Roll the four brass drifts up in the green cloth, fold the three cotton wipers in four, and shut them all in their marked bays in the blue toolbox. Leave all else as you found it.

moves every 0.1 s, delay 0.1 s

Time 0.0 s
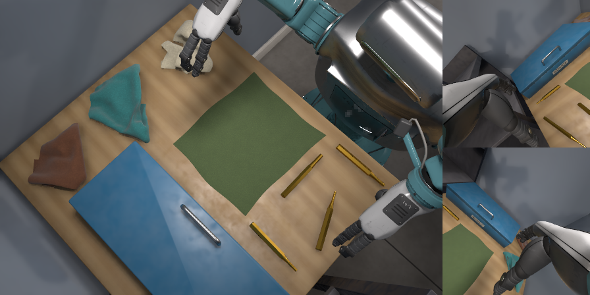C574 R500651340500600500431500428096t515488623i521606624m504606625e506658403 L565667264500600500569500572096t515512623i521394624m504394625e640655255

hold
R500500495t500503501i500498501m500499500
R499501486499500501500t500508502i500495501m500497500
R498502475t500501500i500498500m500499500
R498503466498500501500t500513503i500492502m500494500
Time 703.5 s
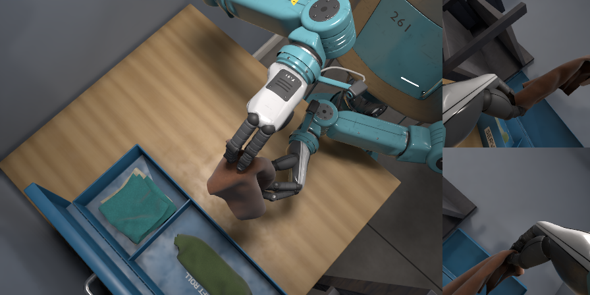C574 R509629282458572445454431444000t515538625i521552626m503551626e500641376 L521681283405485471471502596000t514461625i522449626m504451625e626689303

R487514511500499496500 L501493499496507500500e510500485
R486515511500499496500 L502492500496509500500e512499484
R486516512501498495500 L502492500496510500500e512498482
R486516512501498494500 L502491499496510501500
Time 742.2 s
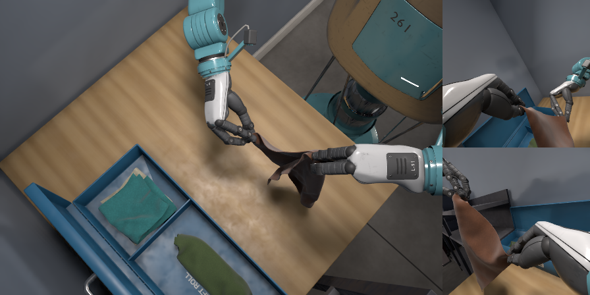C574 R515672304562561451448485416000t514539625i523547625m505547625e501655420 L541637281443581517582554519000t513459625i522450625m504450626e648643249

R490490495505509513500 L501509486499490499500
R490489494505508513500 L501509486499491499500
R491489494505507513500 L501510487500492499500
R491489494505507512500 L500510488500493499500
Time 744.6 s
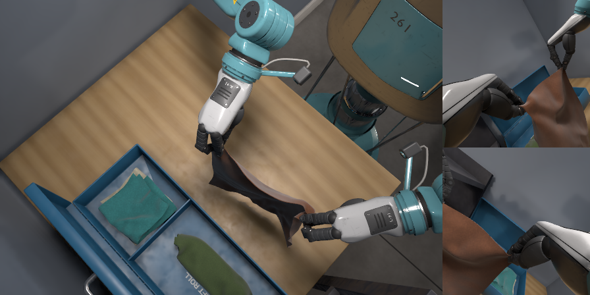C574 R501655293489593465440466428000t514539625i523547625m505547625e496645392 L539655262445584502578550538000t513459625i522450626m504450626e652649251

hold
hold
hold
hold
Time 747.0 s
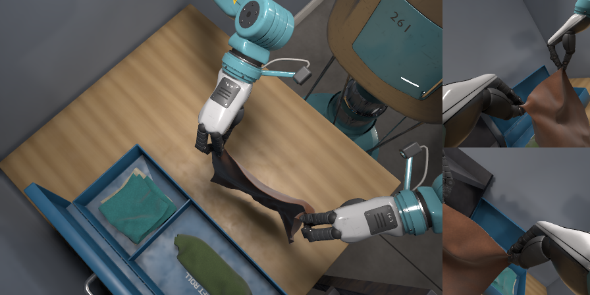C574 R501655293489593465440466428000t514539625i523547625m505547625e496645392 L539655262445584502578550538000t513459625i522450626m504450626e652649251

hold
hold
hold
hold
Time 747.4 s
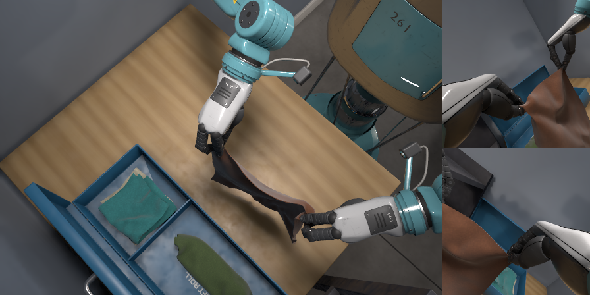C574 R501655293489593465440466428000t514539625i523547625m505547625e496645392 L539655262445584502578550538000t513459625i522450626m504450626e652649251

hold
hold
hold
hold
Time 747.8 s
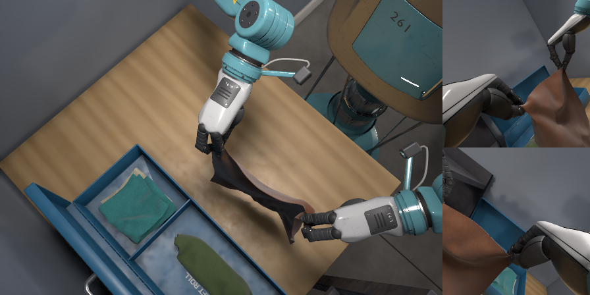C574 R501655293489593465440466428000t514539625i523547625m505547625e496645392 L539655262445584502578550538000t513459625i522450626m504450626e652649251

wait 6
R500503500 L500503499499499500500
R499507500 L500507499499497500500
R497511500501499500500 L500511499498496499500
R497514500501498499500 L500513499498496499500
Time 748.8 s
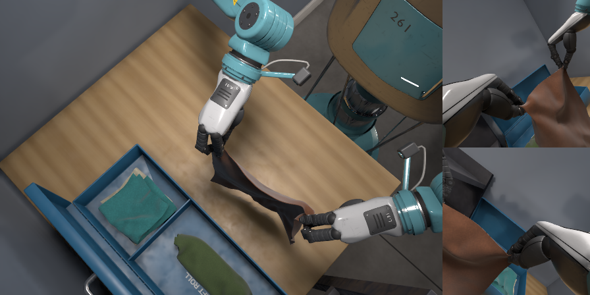C574 R501657293489593465440466428000t514539625i523547625m505547625e497647393 L540657261446584500577550539000t513459625i522450626m504450626e652651252

R498515500501498499500 L501515499498496499500
R498515500501499499500 L501515499498496499500
R499514501502499499500 L501516499
R500514502502499499500e500501505 L500516500
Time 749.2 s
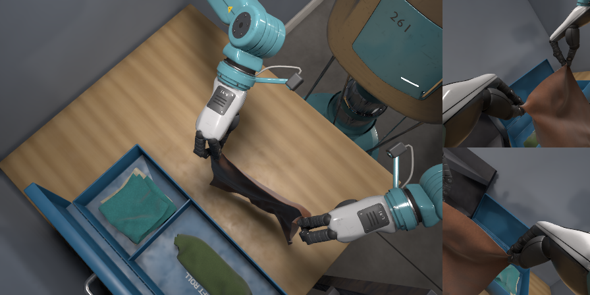C574 R500663293491594467441468426000t514539625i523547625m505547625e497649395 L540663261447585495576550542000t513459625i522450626m504450626e652655254

R502514504502499498500 L502515502500499499500
R504513506502499498500 L503513504
R506511508502499498500 L505513507
R506510508502499499500 L506512508501500499500
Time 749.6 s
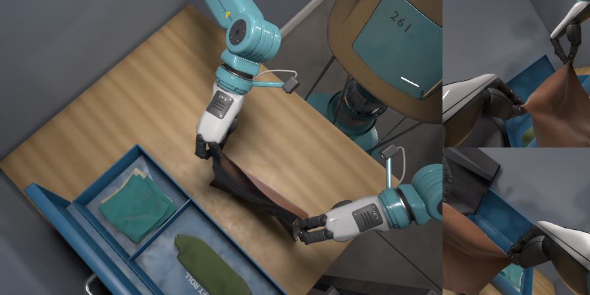C574 R501669295494595469442472424000t514539625i523547625m505547625e498650397 L541669262448585494576549542000t513459625i522450626m504450626e654658255

R507510508502500499500 L507511508501500498500
R507511508502500498500 L507510508
R506511508502499498500 L507511508501500499500
R506511508502499499500 L507511508501500499500
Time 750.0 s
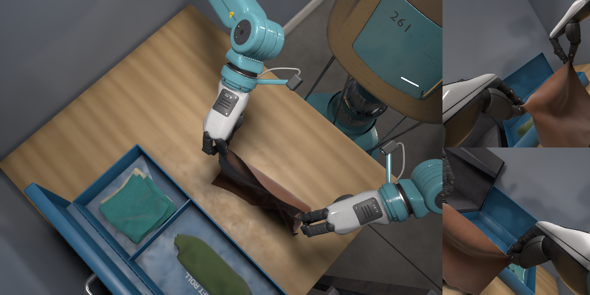C574 R504673299497596472441475423000t514539625i523547625m505548625e498652400 L544674265449586495577548543000t513459625i522450626m504450626e656660257

R507510508502500499500 L507511509
R507510508502500499500 L507511509500500499500
R506510509502499499500 L507511508501500498500
R506510509 L507510509
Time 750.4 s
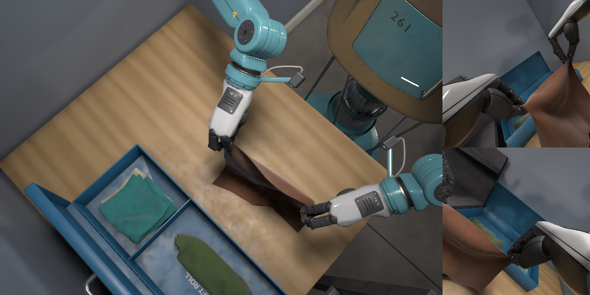C574 R507678303498597475442478422000t514539625i523547625m505548625e499653403 L547679269450587496577546543000t513459625i522450626m504450626e658663258

R507510509501500499500 L507510509
R508510508502500499500 L508510509e506503503
R507510508502500499500 L508510509500500499500
R507510509 L507510509
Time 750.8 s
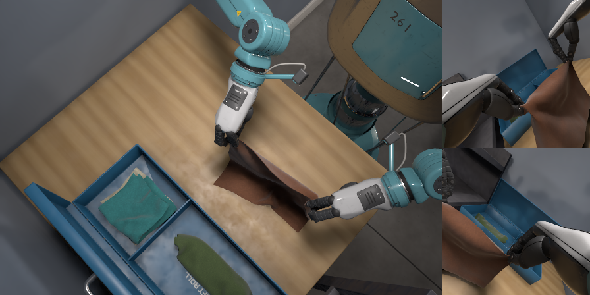C574 R510682306499597477442481421000t514539625i523547625m505548625e499655405 L550683273451587496578545543000t513459625i522450626m504450626e661665260

R507510509501499499500 L507510509501500499500
R506509509501499499500 L507510510
R507509509502499499500 L507510509
R507510509502500499500 L508510509500500499500
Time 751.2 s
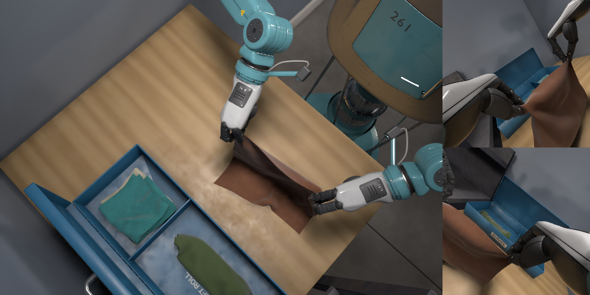C574 R513686310501598478442482420000t514539625i523547625m505548625e500656409 L553687277452588497578544544000t513459625i522450626m504450626e663667262

R507510509 L508510510
R507510509501500499500 L507510510501500499500
R507509509501499499500e500499507 L507510509
R507509509502499499500 L507509509
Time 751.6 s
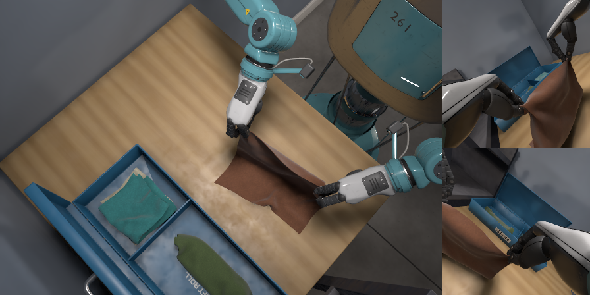C574 R516690314502598480442485420000t514539625i523547625m505548625e501657412 L556692281453588498579543544000t513459625i522450626m504450626e666669264

R507509509 L508510509500500499500
R508510509501500499500 L508509510
R508509509501500499500 L508510510
R507509509502499499500 L507509509501500499500
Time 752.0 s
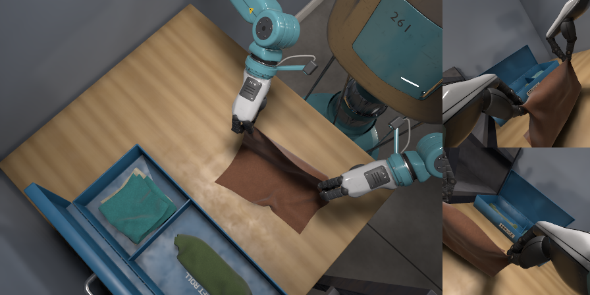C574 R519694318504598481443487419000t514539625i523547625m505548625e502658415 L560696285454589498579542544000t513459625i522450626m504450626e669672267

R506508508 L507508508
R505507507501500499500 L506507507
R505505506 L505506506
R503503504 L503504504e501500501
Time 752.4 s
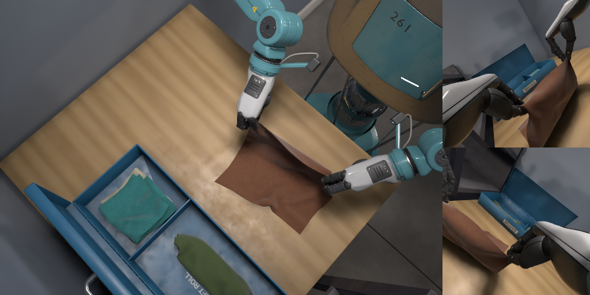C574 R522698321505598483443489419000t514540625i523547625m505548625e503659417 L563699288455589498580541544000t513459625i522450626m504450626e671673269

R501502502
hold
L500500501
hold
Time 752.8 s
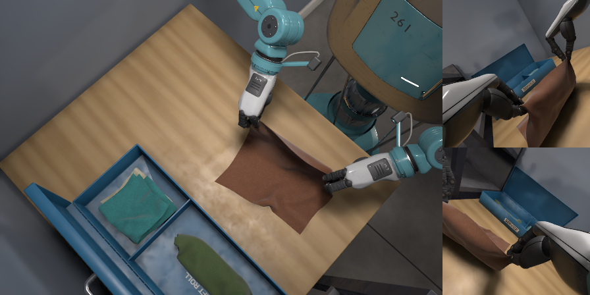C574 R522698322505598483443489419000t514540625i523547625m505548625e503659417 L563700289455589498580541544000t513459625i522450626m504450626e671673269

hold
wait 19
R499500498 L500501498
R497501496501499500500 L499501497500499500500
R495502492501498499500 L497501495500498500500
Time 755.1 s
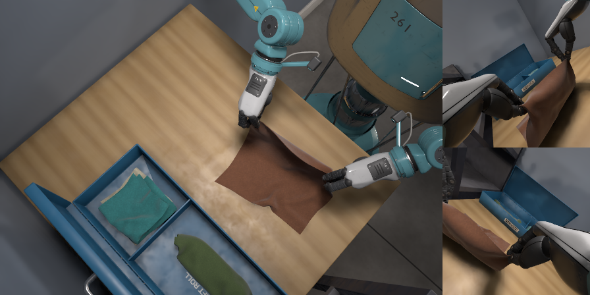C574 R522698322505598483443489419000t514540625i523547625m505548625e503659417 L563700289455589498580541545000t513459625i522450626m504450626e671673269

R493503489502498499500 L496502494
R491503487502498499500 L495503492500498500500
R491503486502498498500 L495503491
R490504486502498498500 L495503491499498501500
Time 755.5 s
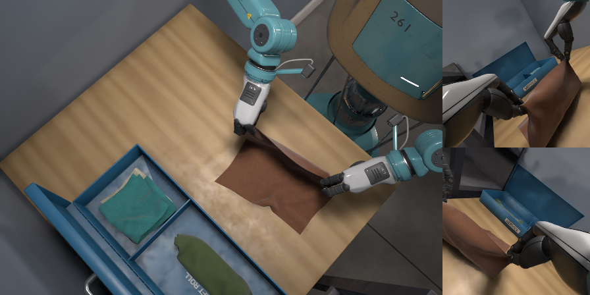C574 R519700317507599486445493417000t514540625i523547625m505548625e502659412 L561701286455589497578541547000t513459625i522450626m504450626e670673269

R490505487502498499500 L495504491499497501500
R491505487501498499500 L495505492
R491506488501497499500 L494506492500498500500
R491509488501497498500 L494508491500498501500
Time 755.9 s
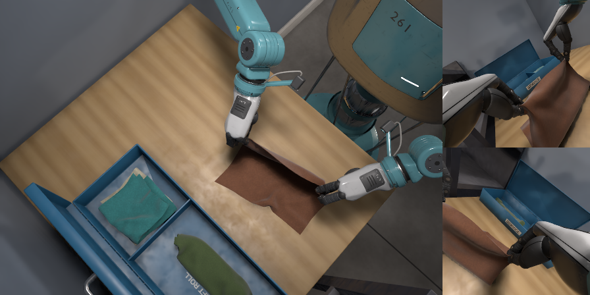C574 R515702311510599489448496415000t514540625i523547625m505548625e502659408 L559703282454589495577542549000t513459625i522450626m504450626e668674270

R491510487502498498500 L494509490500498501500
R491511487502498499500e499498488 L495511490501498501500
R492512488501498499500 L495512490501498501500
R492513489501498498500 L495512491500497501500
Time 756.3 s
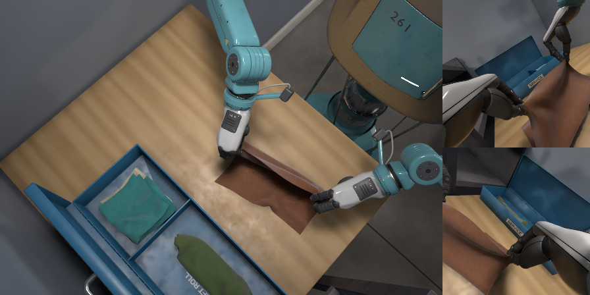C574 R511706306513599492451499413000t514540625i523547625m505548625e502659403 L557707278453588494575543551000t513459625i522450626m504450626e667676271

R492514489502498498500 L495512492
R493514490502498499500 L495513492499498501500e496503502
R494514490502498499500 L495514492499497501500
R493515491502498499500 L495514492499497501500
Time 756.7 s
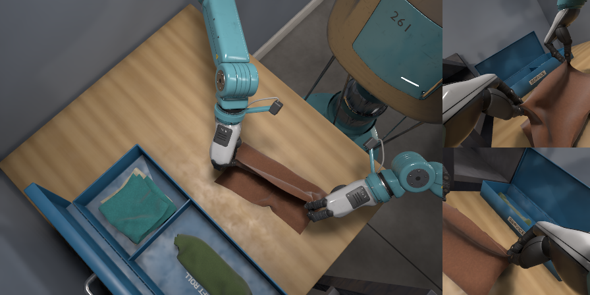C574 R508712302515599495454503411000t514540625i523547625m505548625e502660398 L554713274452588492572544553000t513459625i522450626m504450626e666678273

R494515492502498499500 L496515492500497501500
R495515493502499499500 L497514493
R496514494502499500500 L497513495500498500500
R497512495501499500500 L498512496499498500500
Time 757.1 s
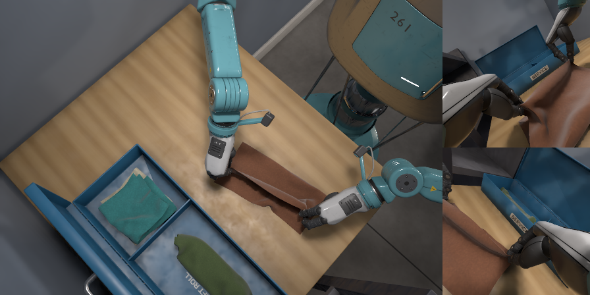C574 R506719299517599499456507410000t514540625i523547625m505548625e504661393 L553719271452587490570545556000t513459625i522450626m504450626e664680275

R497511496501499500500 L498511497
R498510497501499499500 L498509497500499500500
R498509497 L499508497
R498507498500499500500 L499506498500499500500
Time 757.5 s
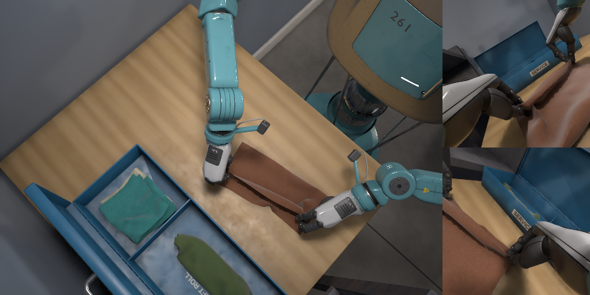C574 R505723297518598501457508410000t514540625i523547625m505548625e505662390 L552723270452587489569545557000t513459625i522450626m504450626e663682277

R499505499 L499504499
hold
hold
hold
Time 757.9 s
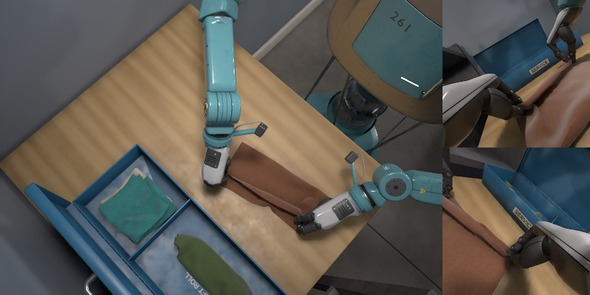C574 R504725296518598501458508410000t514540625i523547625m505548625e506663390 L551724269452587489568545557000t513459625i522450626m504450626e663682278

Rt503516494i497491496m500496498 L500500499t504483494i498511495m501505497
R499500499t502511497i498496498m500499499 Lt503489496i498506497m500502498
Rt501499499i499507500m499508500 L499499498t502501499i499495499m500494499
R499499498501500500500t502501500i499505501m500504500 L499499498t502501500i499497500m500497500
R498499498t502496500i499513501m500509500 L498499498t502507500i499492500m500492500
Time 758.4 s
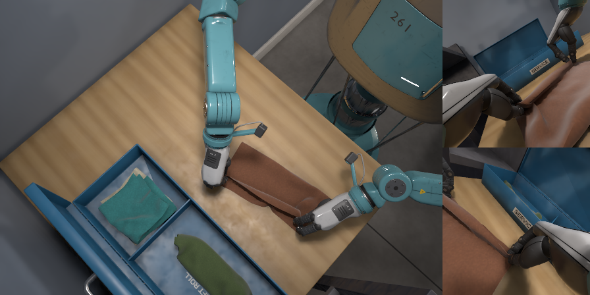C574 R504725296518598501458509410000t513539624i522552625m504553625e506662389 L551724269452587489568545557000t514460624i522446625m504446625e662682278

R498499497t502498500i499507499m500504500 L498498497t502505500i499495500m500497500
R498500498t501492500i499510499m500508501 L498498497t501508500i499492500m500493500
R498499498t500498500i500501500m500502501 L499498497t500502500i500498500m500499500
R497498498t500493500i500504500m500506500 L499498496500500501500t500506500i500494500m500494500
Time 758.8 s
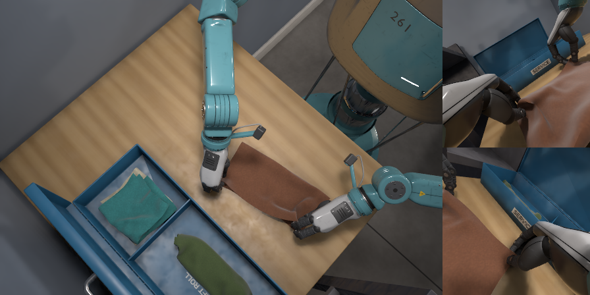C574 R503724295518598502458509410012t515534625i521562625m504560626e506662388 L550724267452587489568545557012t515467624i521439625m504440625e662682277

R495497499t500497500i500501501m500503500 L500497495t500502500i500498500m500497500
R493496500t500492500i500507500m500508500 L503497493t500508500i500493500m500492500
R492495501t500498500i500501500m500502500 L505496492t500502500i500499500m500498500
R492494502t500494500i500506500m500506500 L506496491t500507500i500494500m500494500
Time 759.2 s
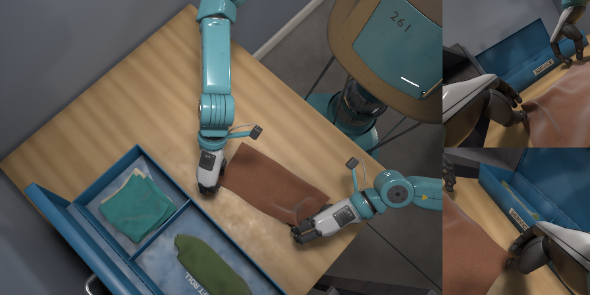C574 R501723295518598502458509410022t515528625i521565626m504566626e505661388 L551722265451587489568546557023t515472624i521434625m504434625e663680276

R493494503t500499500i500501500m500501500 L507495491m500496500
R494492504t500495500i500505500m500505500 L509493491500500499500
R496490506500498501500t500499500i500501500m500501500 L510490493e509488488
R498488508500496501500t500496500i500504500m500504500 L512486494501501498500e510485485
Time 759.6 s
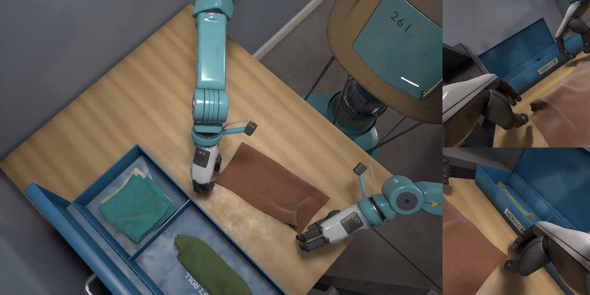C574 R498719297517598502459509409029t515525625i521569626m504569626e503659390 L555719261452587489568545557031t515476624i521431625m504430625e667677272

R499486509500495502500t500498500i500501500m500501500 L514483495501501497500e512483486
R499484509500494502500t500496500i500503500m500503500 L516481496501501496500
R500483509500493502500t500498500i500501500m500501500 L517481497502501496500
R502485508500493502500t500497500i500503500m500502500 L516482498502501496500
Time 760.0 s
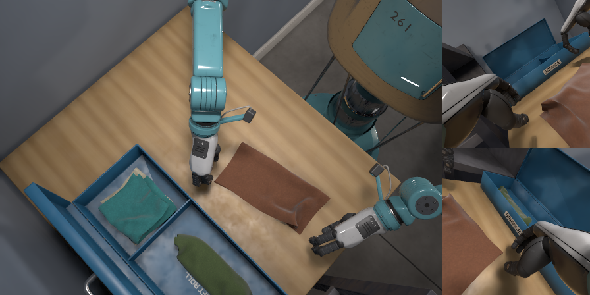C574 R498713301514599503467508406034t515522624i521571626m504571626e501656394 L562711259456589491571541557031t515476624i521430625m504430625e672669266

R503486506500493502500 L516483498501501496500
R504488505500493502500i500502500m500502500 L516484499501500496500
R505488505500492502500t500498500m500502500 L517484501501500497500
R507489506500491502500i500502500m500502500 L518485502501501496500
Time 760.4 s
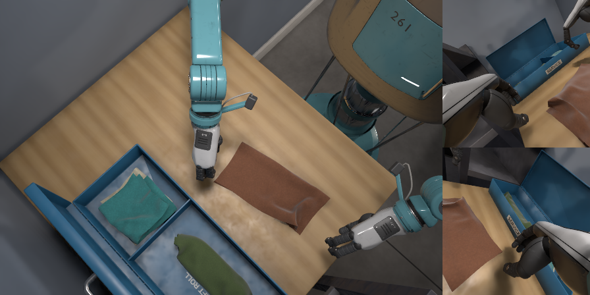C574 R499707303510599504477506403038t515520624i521573626m504573626e499653397 L569705259461592493574536557031t515476624i521430625m504430625e678662263

R507489506500490502500 L519485503501501496500
R508489505500490502500t501498500i500502500m500502500 L520485504502501496500
R508489505499490502500e495491505 L521485505502500496500
R507490506499490501500t500498500i500502500m500502500 L520486505502500496500
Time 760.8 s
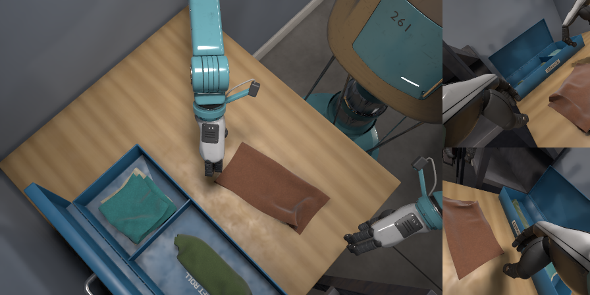C574 R502703305506600505491505401042t515519624i521575626m504575626e498650400 L578698261466594495576530557031t515476624i521430625m504430625e684654260

R507491505499490501500t500498500 L518488505501501496500
R506492504500491501500t500498500m500502500 L516489504501501496500
R505494504500493501500i500501500 L513491504501500497500
R504496503499495501500 L509494503501500498500
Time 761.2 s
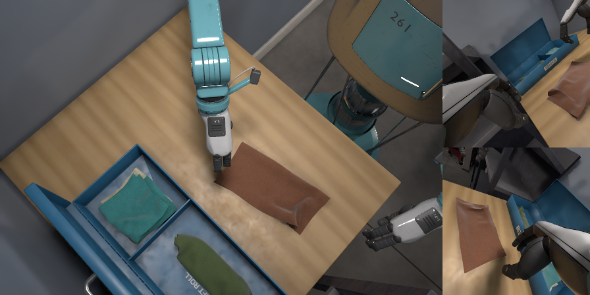C574 R505699307504600504504504400046t515517624i521577626m504577626e497648401 L585693263471596497578525557031t515476624i521430625m504430625e689648260

R503497501499497501500 L506496502
R502499500500499500500 L503498501
hold
R500500500
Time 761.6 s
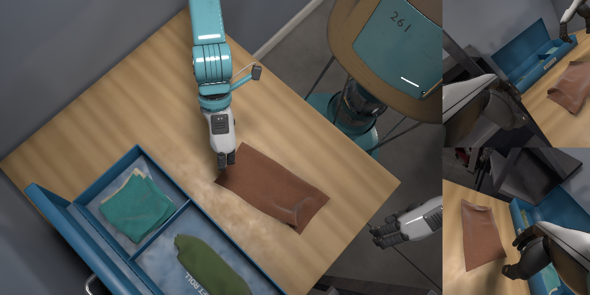C574 R506699308503600504507504400046t515516624i521577626m504578626e496648402 L586692263472596497578525557031t515476624i521430625m504430625e690646260

hold
R500500500500499500500
R504500498500496500500
R508500495500493501500
R513502491499489501500
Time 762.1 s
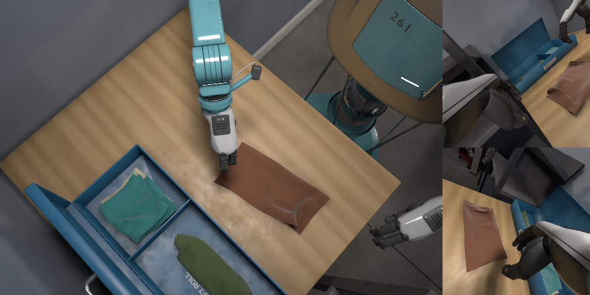C574 R507699307502600504512504401046t515516624i521577626m504578626e497648400 L586692263472596497578525557031t515476624i521430625m504430625e690646260

R517504489499486501500
R519506489499484501500
R519508489499484501500
R518509488499484500500
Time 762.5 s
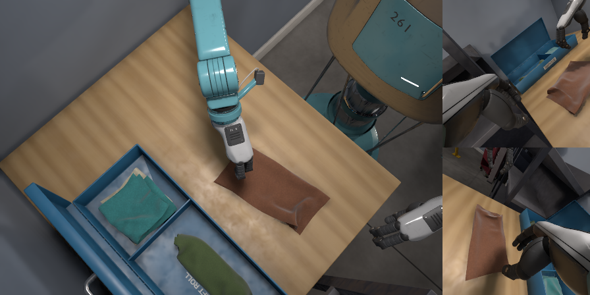C574 R515701302500600503534503406046t515516624i521577626m504578626e498650394 L586692263472596497578525557031t515476624i521430625m504430625e690646260

R518510488499484500500
R518511489499484501500
R518512490500484501500
R517513490500484500500
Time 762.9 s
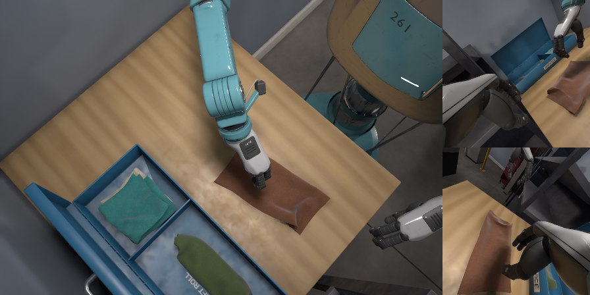C574 R522706297499600502555502417046t515516624i521577626m504578626e501653386 L586692263472596497578525557031t515476624i521430625m504430625e690646260

R517513490500484500500
R517514490500484500500
R517515491500484500500
R516518491500485500500
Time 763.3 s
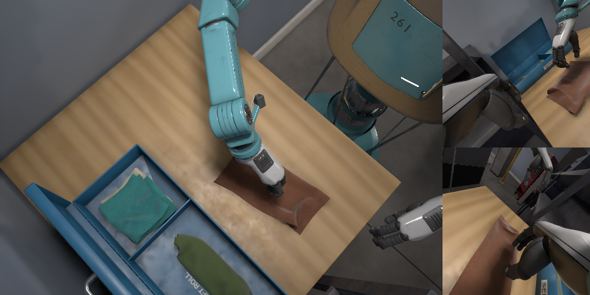C574 R530712293499600502573502432046t515516624i521577626m504578626e506656377 L586692263472596497578525557031t515476624i521430625m504430625e690646260

R515521491500486500500
R511523494500490500500
R505523497500495500500
R501518499499498500500
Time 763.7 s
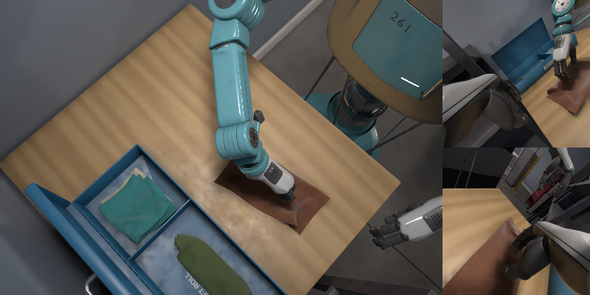C574 R534721290499600502583502444046t515516624i521577626m504578626e512660370 L586692263472596497578525557031t515476624i521430625m504430625e690646260

R501513500
hold
R500502500
hold
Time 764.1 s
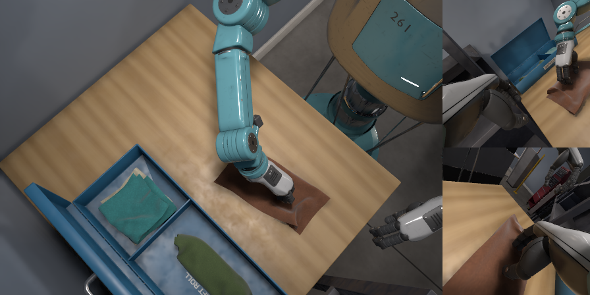C574 R534724290499600501583501444046t515516624i521577626m504578626e513661370 L586692263472596497578525557031t515476624i521430625m504430625e690646260

hold
R500501500
R500503500
R500504500
R500504500
R500505500
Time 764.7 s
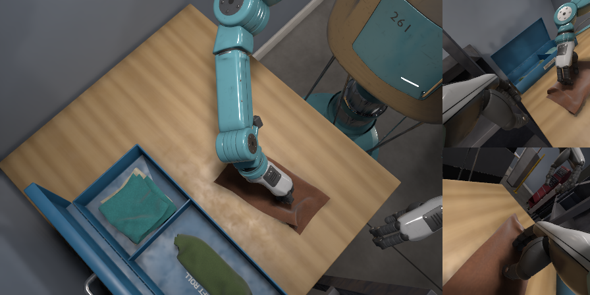C574 R534726290499600501583501444046t515516624i521577626m504578626e514662370 L586692263472596497578525557031t515476624i521430625m504430625e690646260

R500505500
R500505500
hold
R499505501t500506500i500495500m500495500
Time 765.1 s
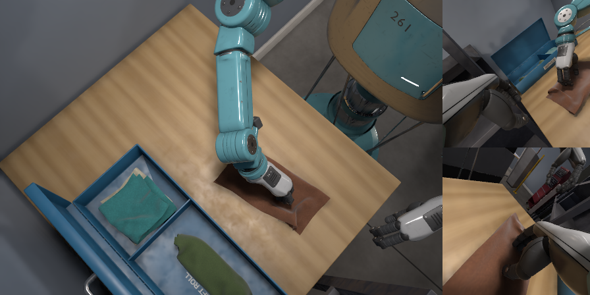C574 R535727290499600500583501444046t515516624i521576625m504577625e514662369 L586692264472596497578525557031t515476624i521430625m504430625e690646260

hold
Ri500495500m500495500
Rt500505500i500495500m500495500 L500500500
Rt500505500i500495500m500495500
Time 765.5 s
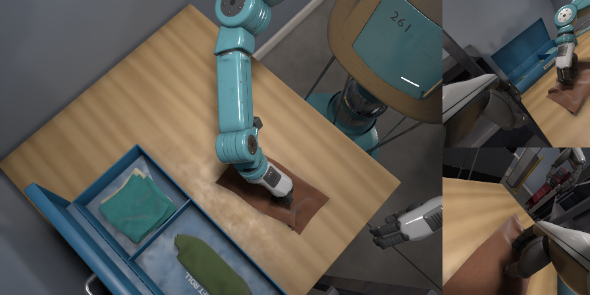C574 R535727290499600500583501444037t515521625i521572625m504572625e514662369 L587692263472596497578525557031t515476624i521430625m504430625e690646260

Ri500495500m500495500
Rt500505500i500495500m500495500
Rt500506500i500495500m500495500
Ri500495500m500495500
